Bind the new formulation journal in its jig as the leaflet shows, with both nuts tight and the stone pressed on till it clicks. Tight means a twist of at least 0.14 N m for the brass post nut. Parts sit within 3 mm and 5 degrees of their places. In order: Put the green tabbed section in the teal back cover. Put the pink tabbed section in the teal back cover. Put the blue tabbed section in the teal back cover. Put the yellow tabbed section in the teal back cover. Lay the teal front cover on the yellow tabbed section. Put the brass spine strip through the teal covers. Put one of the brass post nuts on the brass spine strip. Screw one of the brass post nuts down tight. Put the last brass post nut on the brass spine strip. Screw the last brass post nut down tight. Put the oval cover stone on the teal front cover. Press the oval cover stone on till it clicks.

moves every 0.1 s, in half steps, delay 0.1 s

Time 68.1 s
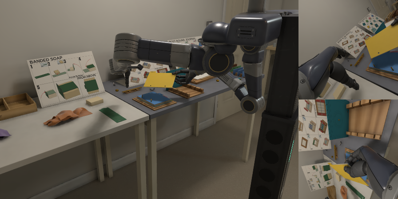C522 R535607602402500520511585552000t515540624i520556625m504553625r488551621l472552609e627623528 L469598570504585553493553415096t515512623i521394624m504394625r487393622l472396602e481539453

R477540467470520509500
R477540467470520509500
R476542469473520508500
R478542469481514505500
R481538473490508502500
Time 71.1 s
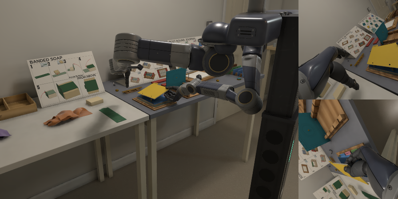C522 R526625591426491567519592534000t515539624i520555625m504554625r488551622l472552609e603602485 L469598570504585553493553415096t515512623i521394624m504394625r487393622l472396602e481539453

R502512496502496512500
R503508497501498507500
hold
hold
hold
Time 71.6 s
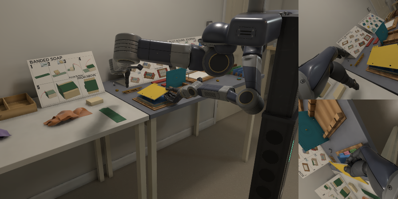C522 R526626590426486565514593535000t515539624i520555625m504554625r488551622l472552609e604602484 L469598570504585553493553415096t515512623i521394624m504394625r487393622l472396602e481539453

R504504502e496498500
R504508502501498503500e494496500
R504510502
R503510499500500500500t500522490i500489495m500496498r500496498
R503506499502502490500e459466483
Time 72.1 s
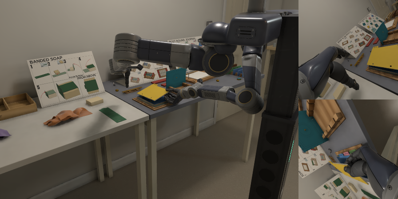C522 R526628590425486565513592536000t515539624i520555625m504554625r488551622l472552609e604602484 L469598570504585553493553415096t515512623i521394624m504394625r487393622l472396602e481539453

R501500498504504480500
R500496500506504474500e413418475
R498498499508504475500
hold
R502498501502500496500t500520491i499486494r501498499
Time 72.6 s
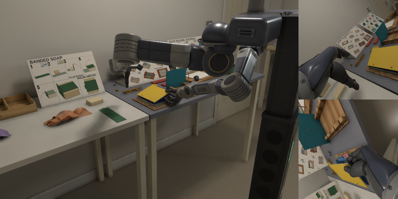C522 R525629590426497567531587539000t515540624i521557625m504554625r487550621l472552609e585584479 L469598570504585553493553415096t515512623i521394624m504394625r487393622l472396602e481539453

R504498502
hold
hold
R502500501488502497500t499515494i499490496r500499499
R502502501478504495500t500505498i500496499m500499499r500499500
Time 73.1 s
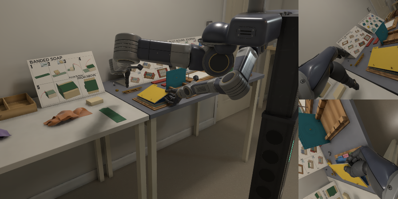C522 R525629590426498567532587538000t515540624i521556625m504554625r488550621l472552609e584582479 L469598570504585553493553415096t515512623i521394624m504394625r487393622l472396602e481539453

R502502501470504494500t500499500i500501500m500501500r500501500l500501500e497518514
R502502501466506493500t500498500i500502500m500502500r500502500l500503500e493524521
R500500500464506492500t500497500i500504500m500503500r500503500l500504500e485522526
R500500500464504492500t500497500i500504500m500504500r500503500l500504500e464502529
R501500503464504492500t500497500i500503500r500502500
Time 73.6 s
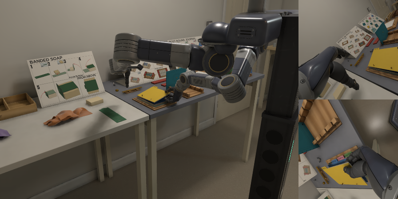C522 R525631590430524567540591509006t516537624i521559625m504556625r487554622l472556609e583587482 L469598570504585553493553415096t515512623i521394624m504394625r487393622l472396602e481539453

R501500503466504493500i500499500r500501499
R501500503473504493500
R502500501480504496500i500497500
R503500503484504498500e486514529
R504500502484502498500e524584542
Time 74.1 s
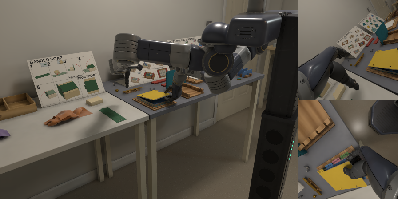C522 R525632590435545561545588483009t516535624i521560625m504559625r487555621l472557609e569579489 L469598570504585553493553415096t515512623i521394624m504394625r487393622l472396602e481539453

R511506494488500497500i500498499e538588533
R520514489e531544509
R524516484e526518489
R528518479i500501500
R532508474
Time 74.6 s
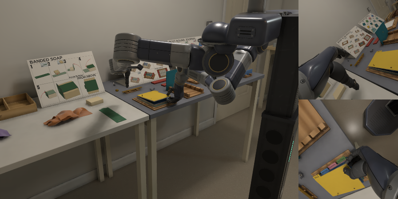C522 R529635588436550558546586477008t516535624i521558625m504558625r487555621l472557609e577593493 L469598570504585553493553415096t515512623i521394624m504394625r487393622l472396602e481539453

R533496473t500499500m500501500r500503500l500503500
R522492483m500501500r500505501l500505500
R509496495t500498500i500501500m500501500r500505501l500505500
Rm500501500
hold
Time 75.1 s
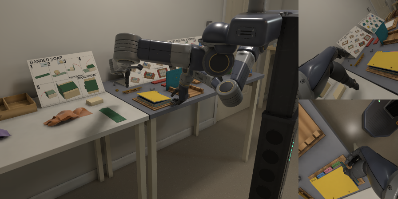C522 R534635583436550558546586477011t515534624i521560625m504560625r487560622l472562609e583594488 L469598570504585553493553415096t515512623i521394624m504394625r487393622l472396602e481539453

Rr500501500 L506500502
L517508516
L531518535
L546526551
R504500502 L556532564
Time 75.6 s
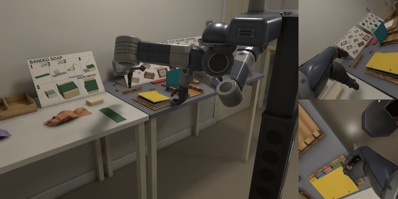C522 R534635583436550558546586477012t516533624i521560625m504560625r487561622l472563609e583594488 L474601575505585553493553415096t515512623i521394624m504394625r487393622l472396602e481541456

L561536568
L559538567
L559540567
L558544565
L549550555
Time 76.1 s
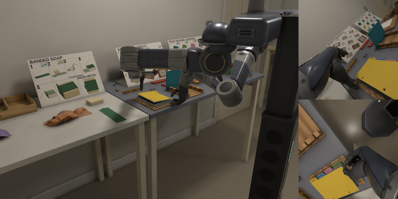C522 R534635583436550558546586477012t516533624i521560625m504560625r487561622l472563609e583594488 L489612594505585552493553415096t515512623i521394624m504394625r487393622l472396602e483552472

L538554544
L524548525
L510536506
L501524498
L501516498
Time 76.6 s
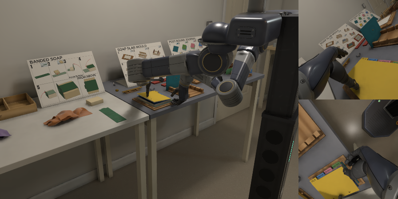C522 R534635583436550558546586477012t516533624i521560625m504560625r487561622l472563609e583594488 L496625602504585552493553415096t515512623i521394624m504394625r487393622l472396602e488565482

L503514499
L504516500
hold
L503506499
hold
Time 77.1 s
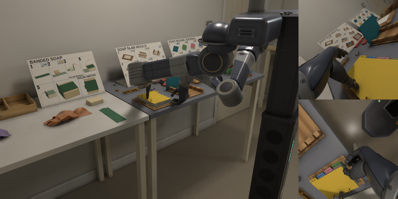C522 R534635583436550558546586477012t515533624i521560625m504560625r487561622l472563609e583594488 L496628602504585552493552415096t514512623i521394624m504394625r487393622l472396602e489568482

L503502499
L502482501
L501456498
L488436482
L471430460
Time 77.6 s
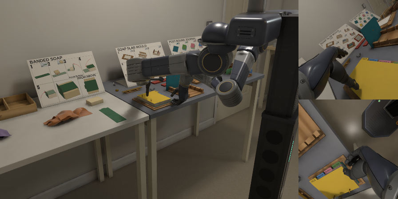C522 R534635583436550558546586477012t516533624i521560625m504560625r487561622l472563609e583594488 L496622602505585552493553415096t515512623i521394624m504394625r487393622l472396602e488565482

L458436446
L452448437
L448456433
L446460432
L448462433
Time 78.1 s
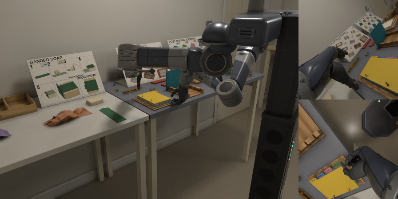C522 R534635583436550558546586477012t515533624i521560625m504560625r487561622l472563609e583594488 L482607586504585553493553415096t515512623i521394624m504394625r487393622l472396602e482549467

L449462436
L454468444
L466474456
L484484476
hold
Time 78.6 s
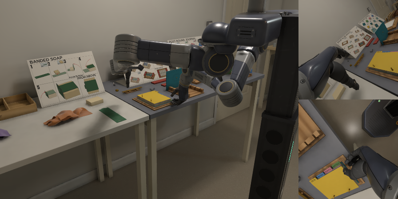C522 R534635583436550558546586477012t516533624i521560625m504560625r487561622l472563609e583594488 L469599570504585553493553415096t515512623i521394624m504394625r487393622l472396602e481539454

L502500501
hold
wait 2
L504498500
L506498500
hold
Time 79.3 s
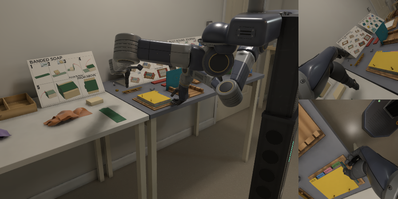C522 R534635583436550558546586477012t516533624i521560625m504560625r487561622l472563609e583594488 L469599570504585553493553415096t515512623i521394624m504394625r487393622l472396602e481539453

L504498502
hold
hold
R526490504503498499500
R554480510507492499500
R577474512518476499500
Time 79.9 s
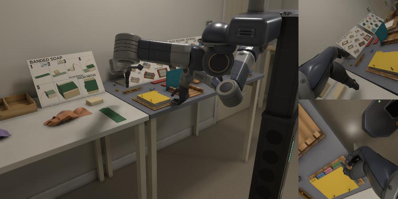C522 R536634584436550558547586478012t516533624i521560625m504560625r487561622l472563609e584594488 L470599570504585553493553415096t515512623i521394624m504394625r487393622l472396602e481539453

R591470516529462497500e596556498
R597466523536456496500e607556507
R593464532537454494500
R583466545537454494500
R573466560536456496500
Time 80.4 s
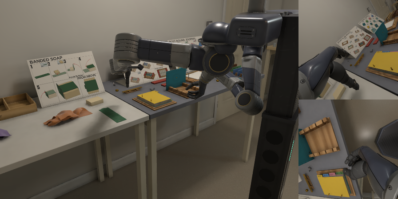C522 R559625588419539545551584519012t516533624i521560625m504560625r487561622l472563609e607606488 L470598570504585553493553415096t515512623i521394624m504394625r487393622l472396602e481539453

R557468576536456496500
R547470586537454494500
R535472592537454494500
R527474598536454496500
R518476598536456496500
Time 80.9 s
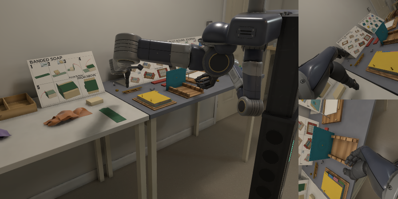C522 R573616609407532518536566566012t515533624i521560625m504560625r487561622l472563609e616620512 L470599571504585553493553415096t515512623i521394624m504394625r487393622l472396602e481539453

R512476598538456496500
R506478600538456496500
R504480601536456496500
R503482598537456494500
R501482598537456494500e546456625
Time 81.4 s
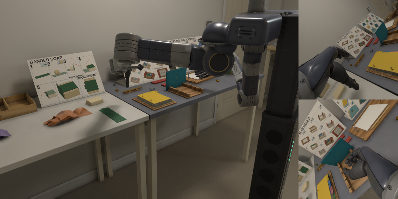C522 R576610636407535489502537593012t516533624i521560625m504560625r487561622l472563609e629622548 L470598571504585553493553415096t515512623i521394624m504394625r487393622l472396602e481539453

R500480600536456496500e540440624
R501482598536456496500
R495486586533460494500
R491490574530466495500
R482496560528470496500
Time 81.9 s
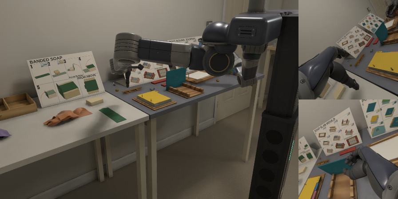C522 R576605662419547465463505593012t515533624i521560625m504560625r487561622l472563609e637604582 L470598571504585553493553415096t515512623i521394624m504394625r487393622l472396602e481539453

R464508535526472495500
R452520511521476496500
R456524492
R469518485503498499500
R487508488
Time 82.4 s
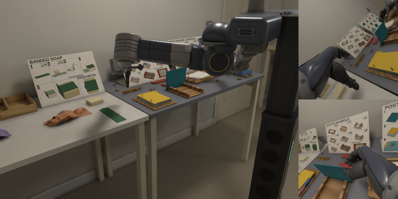C522 R568608671430557457442489581012t516533624i521560625m504560625r487561622l472563609e630590596 L470599571504585552493553415096t515512623i521394624m504394625r487393622l472396602e481539453

hold
hold
hold
hold
hold
R498498495
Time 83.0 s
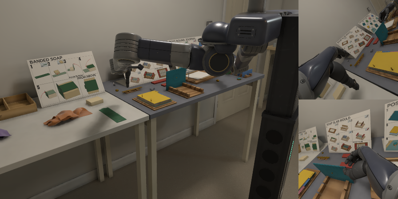C522 R566609670430557457442489581012t516533624i521560625m504560625r487561622l472563609e629592595 L470598571504585553493553415096t515512623i521394624m504394625r487393622l472396602e481539453

hold
R500498496
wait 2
R495504491
R487510488
R484514487
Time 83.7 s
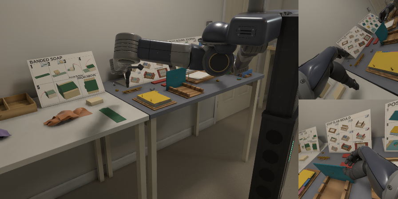C522 R565610669430557458442489581012t516533624i521560625m504560625r487561622l472563609e629593595 L470598571504585553493553415096t515512623i521394624m504394625r487393622l472396602e481539453

R485512485501498498500
R485512485
R486510486500500500500
R491506490
hold
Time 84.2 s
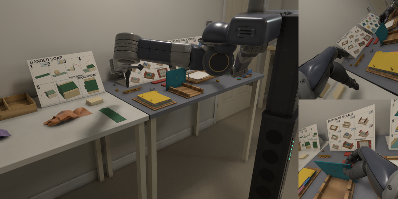C522 R561614666430557457441489580012t516533624i521560625m504560625r487561622l472563609e628596592 L470598571504585553493553415096t515512623i521394624m504394625r487393622l472396602e481539453

hold
hold
Rt499504500i500497500m500496500r500495500l500496500
hold
Rm500495500r500495500l500496500
Rt500504500i500497500m500495500r500495500l500496500
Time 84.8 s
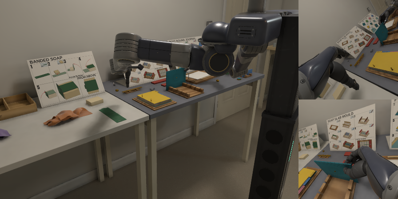C522 R560614666430557457442489580006t515536624i521558625m504557625r487557622l472559609e627596592 L470598571504585553493553415096t515512623i521394624m504394625r487393622l472396602e481539453

Rm500495500r500495500l500496500
Rt500503500i500497500m500495500r500495500l500496500
Rt500499500i500496500m500500499l500496500
R502498496m500501500r500499500
hold
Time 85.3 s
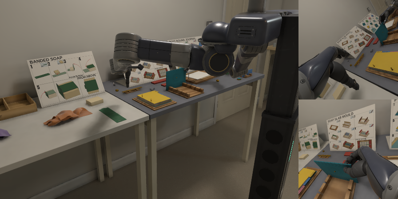C522 R560614666430557457442489580002t515537625i521554625m504553625r487552622l472554609e628596592 L470598571504585553493553415096t515512623i521394624m504394625r487393622l472396602e481539453

Rt501511497i500498499m500496499r500498499l500497500
Rt502520493i499494497m501494497r501497499
Rt503525490i499491496m501492497r501496498
Rt502522491i499490495
Rm500493497
R504490500
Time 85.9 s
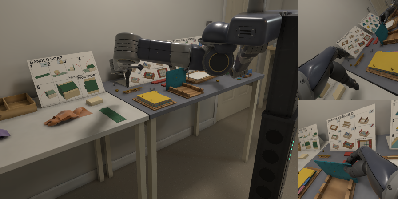C522 R560614666430557457442489580000t515539624i521554625m504552626r487551622l472550609e628596592 L470598571504585553493553415096t515512623i521394624m504394625r487393622l472396602e481539453

R509478504
R514466508
R516464509
R517464507
R517464507
